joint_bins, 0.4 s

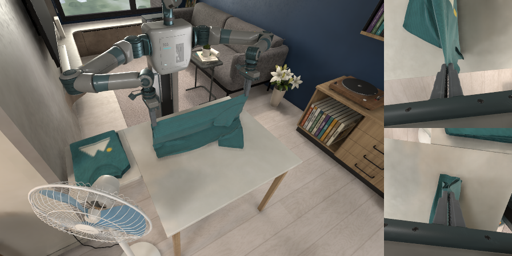R joints 85 60 -81 126 -94 93 -24, 506 -305 234, 10 0 -99, -99 2 -10, 4. L joints 88 62 -83 124 86 -92 -30, 520 322 241, 12 0 -99, -99 2 -12, 4. Torso joints 699. Base. Camera 1283 -526 968, -62 37 -70, 48 87 3

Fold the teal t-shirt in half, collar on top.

123 119 123 106 124 123 117 0 122 117 124 103 124 133 112 4 129 128 128 128
